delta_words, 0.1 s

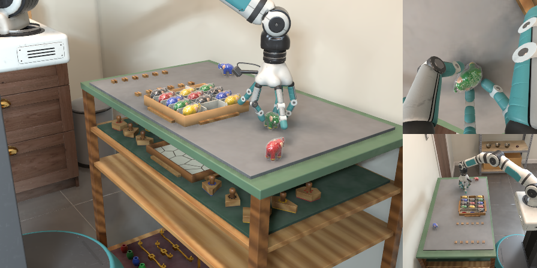R 191 475 1291, 0 100 0, 90 0 44, 42, tips 0 -29 147, 108 -35 134, 17 23 147, -17 23 147, -112 -36 130. Base. Camera 522, 0 38 92, 100 0 0

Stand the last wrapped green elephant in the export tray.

R right 0 close 3t500503500i505498495m499498500r502498500l499500499 B500500500
